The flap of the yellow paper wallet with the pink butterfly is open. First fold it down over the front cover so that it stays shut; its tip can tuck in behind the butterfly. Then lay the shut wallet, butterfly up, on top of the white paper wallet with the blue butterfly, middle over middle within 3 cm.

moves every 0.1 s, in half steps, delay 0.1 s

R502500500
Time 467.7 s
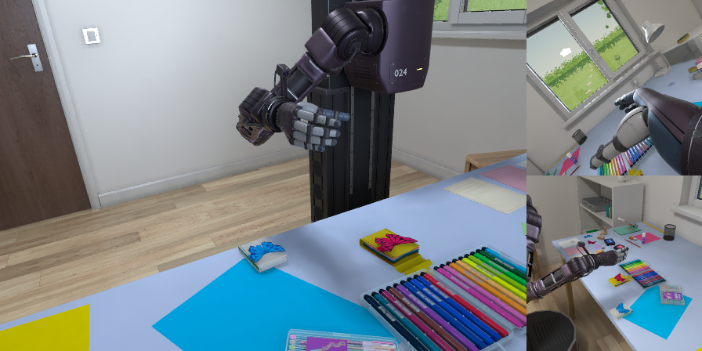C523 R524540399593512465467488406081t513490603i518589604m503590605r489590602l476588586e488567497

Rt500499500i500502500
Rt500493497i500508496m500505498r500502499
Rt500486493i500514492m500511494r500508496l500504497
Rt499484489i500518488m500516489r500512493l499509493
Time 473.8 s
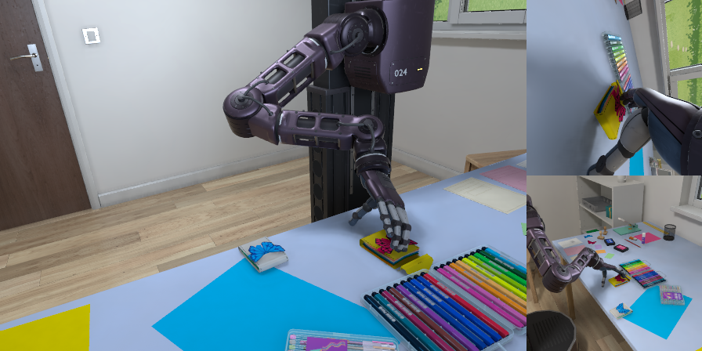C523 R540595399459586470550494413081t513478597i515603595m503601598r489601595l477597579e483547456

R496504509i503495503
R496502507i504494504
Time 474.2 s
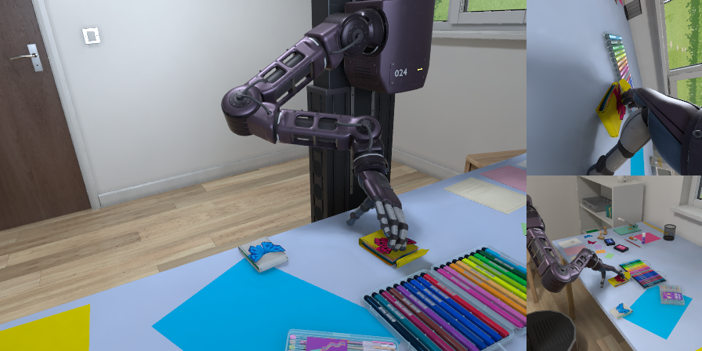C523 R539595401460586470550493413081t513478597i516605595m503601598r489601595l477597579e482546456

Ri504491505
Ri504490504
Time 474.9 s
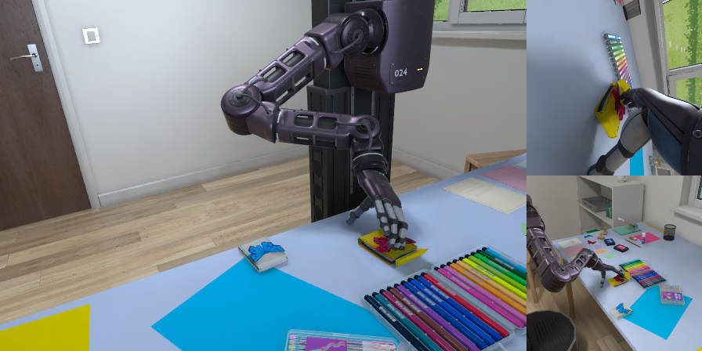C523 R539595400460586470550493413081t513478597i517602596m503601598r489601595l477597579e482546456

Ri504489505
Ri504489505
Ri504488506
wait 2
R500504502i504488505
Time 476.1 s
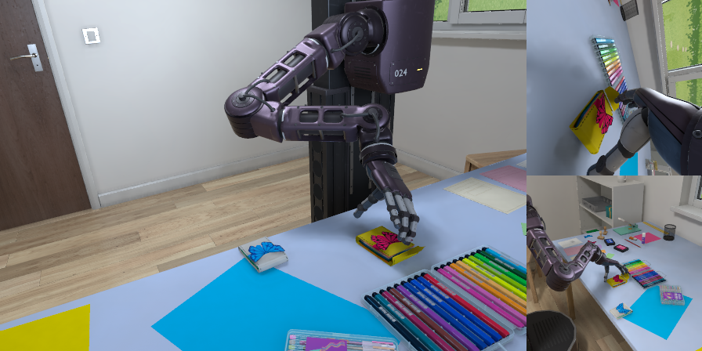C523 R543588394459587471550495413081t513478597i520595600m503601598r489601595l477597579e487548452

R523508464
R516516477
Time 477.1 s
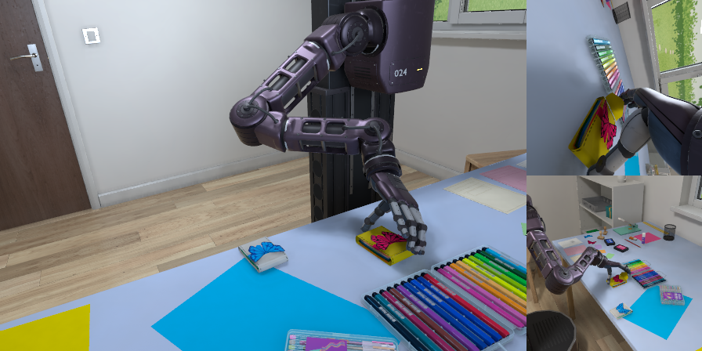C523 R544593392463585463549484414081t513478597i518600598m503601598r489601595l477597579e487552455

hold
R501496506497500497500t500508505i500487507m500489507r500488507l500490508
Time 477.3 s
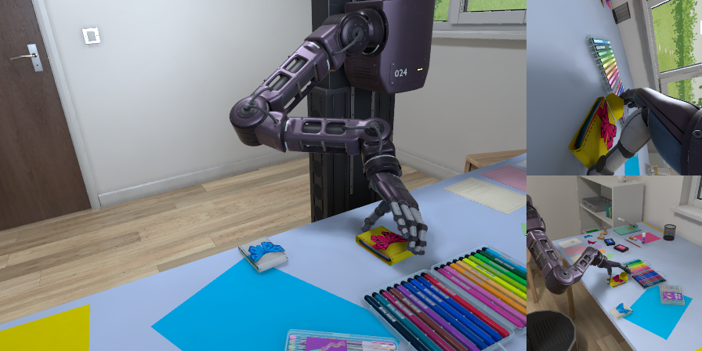C523 R544593392463585463549484414081t513478597i518600598m503601598r489601595l477597579e487552455

R499494512493500496500t500512507
R498494516493500496500i500487505m500489505r500487505l500491506
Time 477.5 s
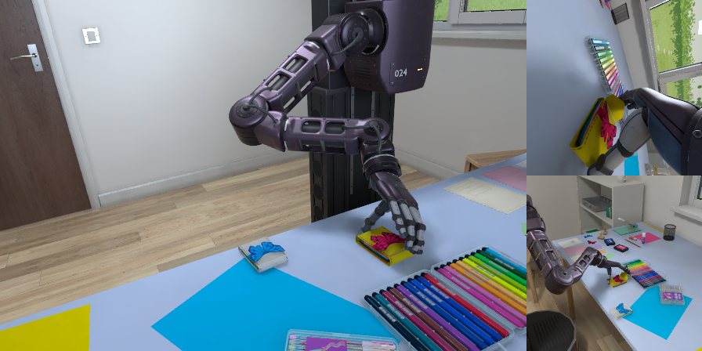C523 R544592393465585461549481415081t513484601i518591603m503593604r489593601l477588585e486551456

R499494514493500496500t500508503i500490502m500489502r500489501l500496502
R497496512t500505502m500496501r500495500l500496502
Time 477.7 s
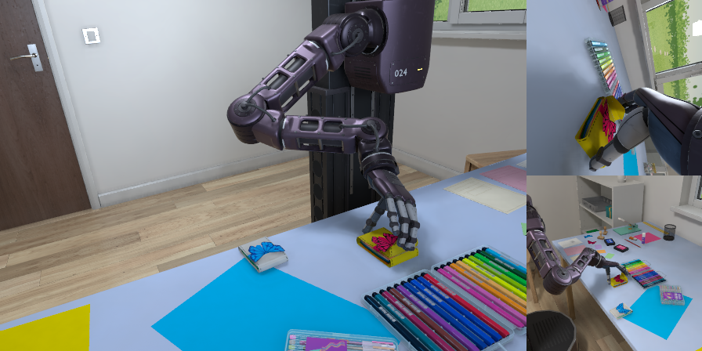C523 R544591394466585459549479415081t513490603i518584605m503587605r489585602l477584588e485551457

R495498511m500495500r500496500
R496500509501500502500
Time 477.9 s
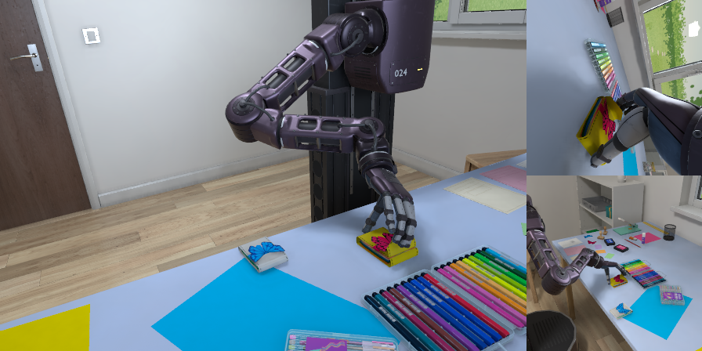C523 R543591395466584458548478415078t513492604i518582605m503584605r490583602l477581589e484550457

R498504510503500503500t500504501m500501500
Rt500514502i499493501m500498500
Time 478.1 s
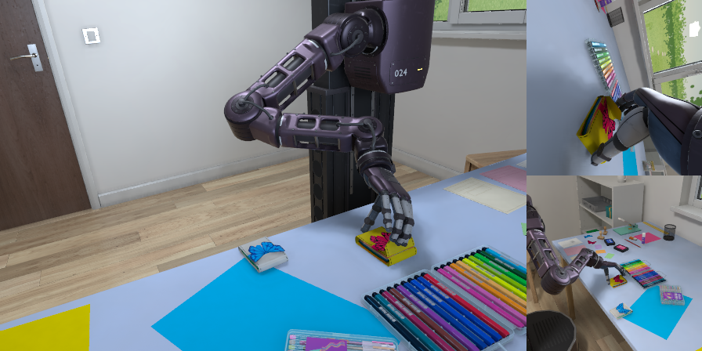C523 R543592396466585459549479415076t513494605i518581605m503583605r490582602l477580590e484549458

R499500504502500500500t500503500i499500500m500499500
Rt500506501i500497501m500497500
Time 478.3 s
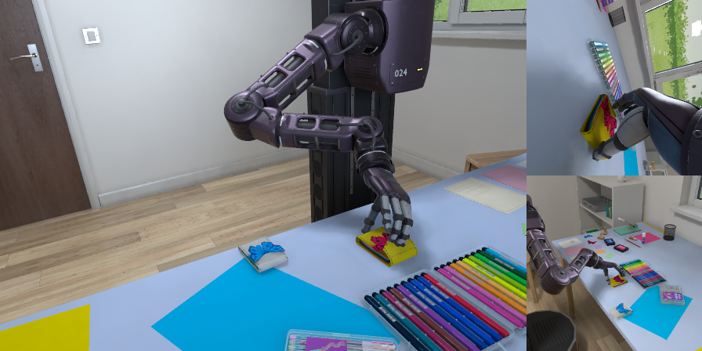C523 R543592396465585460549480415066t513501606i517578606m503582605r490582602l477580590e484549458

R502500500t500513501i500493501m500494500
Rt500497499i500502500m500499500
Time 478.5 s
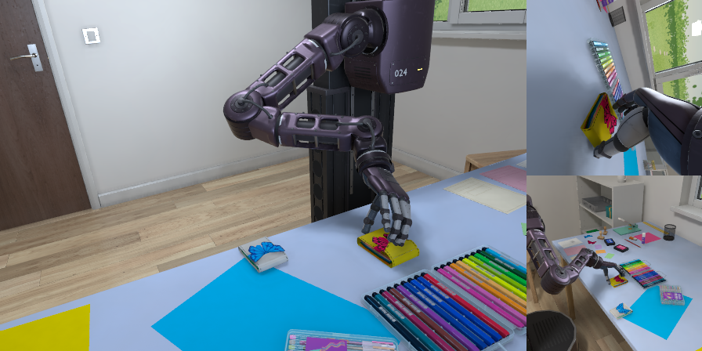C523 R542592396465585460549480415065t513502606i517578606m503581605r490582602l477580590e483549458

Ri500505499m500502500
hold
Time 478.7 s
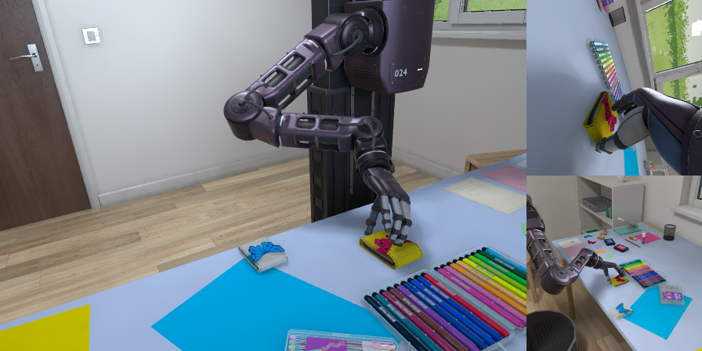C523 R543592396465585460549480415066t513501605i517579606m503580605r490582602l477581590e484549458

R500500502501500502500t500490498i500507499m500507500r500506500l499506497
R497502505509500506500t500484495i500518493m500518494r500518495l499516490
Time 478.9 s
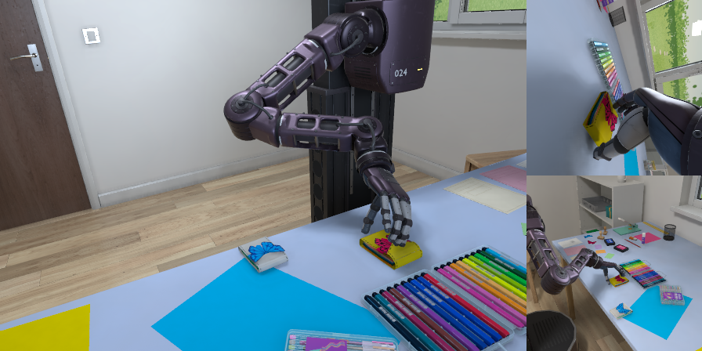C523 R542592396465585460549480415074t512496604i517583605m503583605r489583602l477582589e484549457

R495502511516500510500t498482493i500518492m500517494r500516495l500515490
R495502511516500510500m500512495r500510495
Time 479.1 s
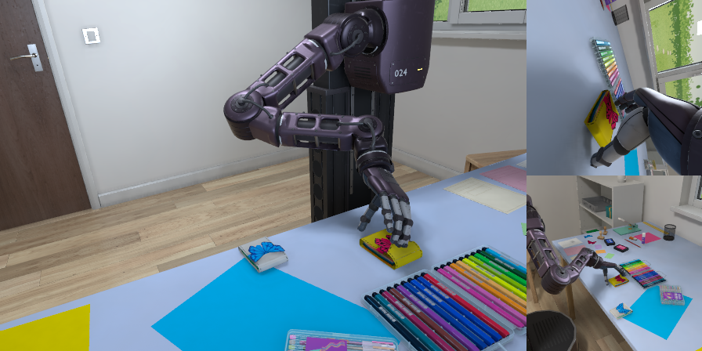C523 R542592397462586465549486414081t512484601i517596600m503596601r489596599l476594582e484548457

R494500507513500507500r500505497l500504497
R495498503509500504500t501498498i500501499m500502499r500503498l500502498
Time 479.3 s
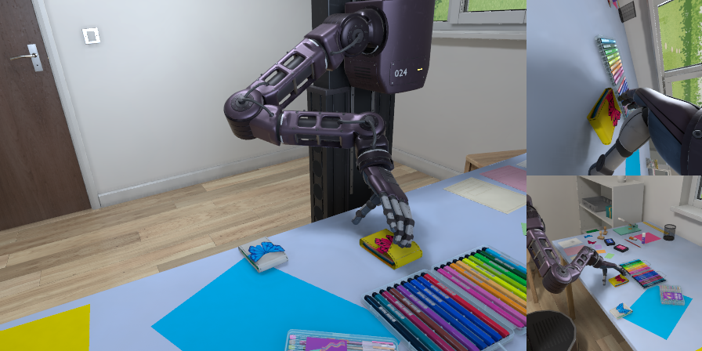C523 R541592398460586469550492414081t511479598i518600598m503600599r489600597l477597579e484548456

R498496501507500504500t502499499
R500498502
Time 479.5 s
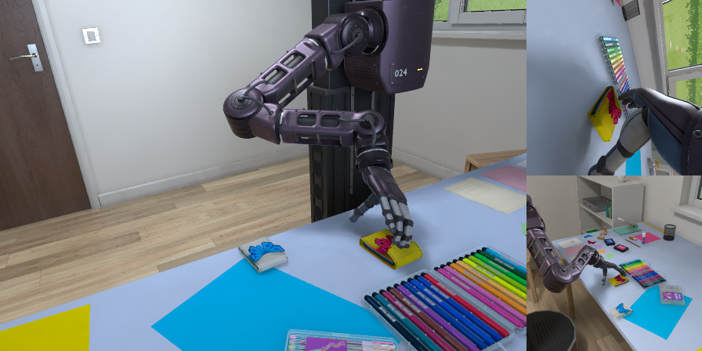C523 R540592398459586471550495413081t512479597i518600597m503601599r489601596l477597579e484547455

R500500500500500500500
R500500500
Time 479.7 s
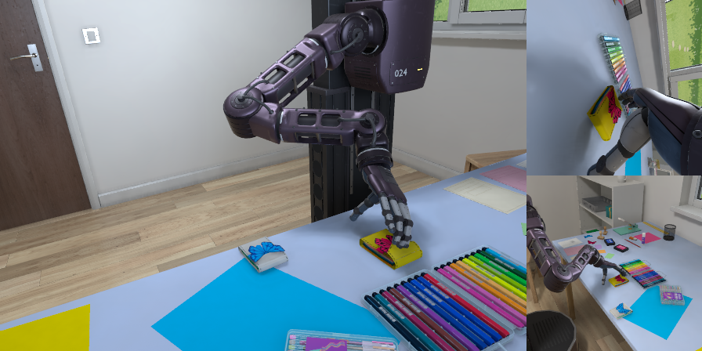C523 R540592399459587471550495413081t513478597i518600597m503601599r489601596l477596579e484547455

hold
hold
R505502495500502500500
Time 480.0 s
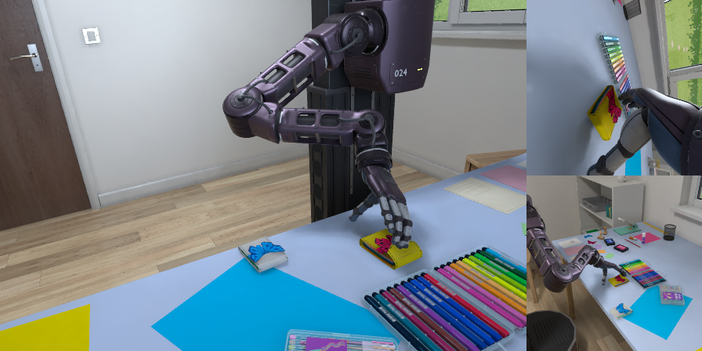C523 R540592398459587471550495413081t513478597i518600597m503601599r489601596l477596579e484547455

R508506492500506500500
R508510492
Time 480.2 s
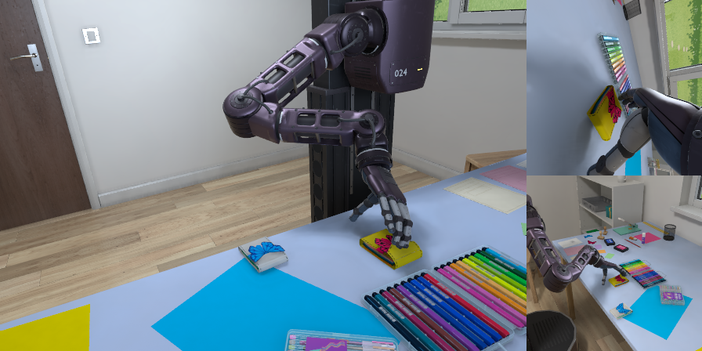C523 R541592398459587472549495413081t513478597i518600597m503601599r489601596l477596579e485549455

R505510497
R502508499
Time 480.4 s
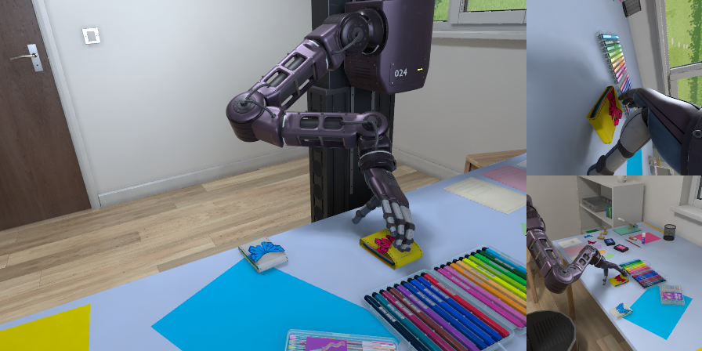C523 R541594397458587472547495412081t513478597i517601597m503601599r489601596l477596579e486550455

R502506499
R503504497
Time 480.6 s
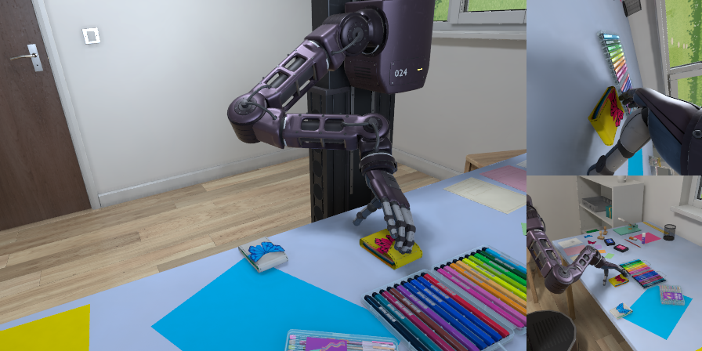C523 R541594397459587472547494412081t513478597i517601596m503601599r489601596l477596579e486550455

R505504495
R505504495i502498502
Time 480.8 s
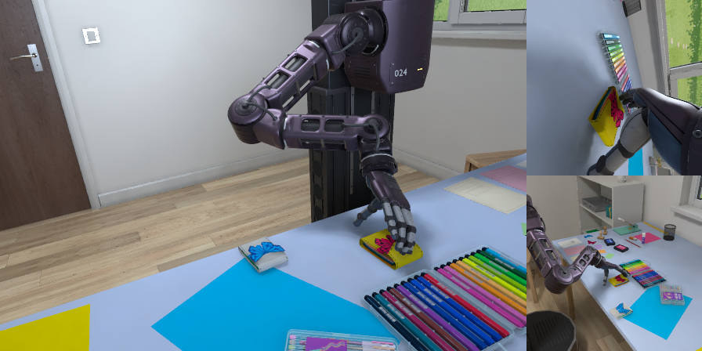C523 R541594397459587472547494412081t513478597i516602596m503601599r489601596l477596579e486551455

R505502495
R503502495i502497502
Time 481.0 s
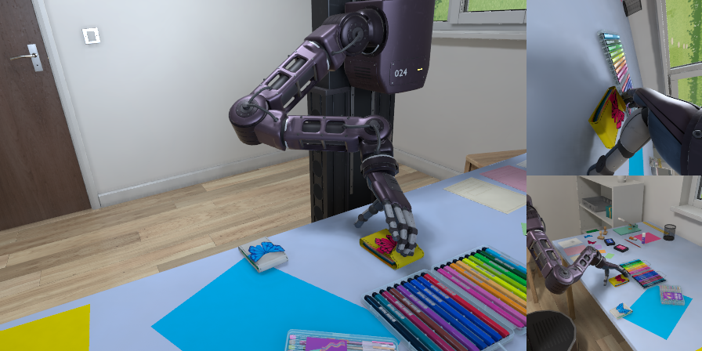C523 R542595396458587472547494412081t513478597i517602597m503601599r489601596l477596579e487551454

R503502495i503497502
R503492497i503497502
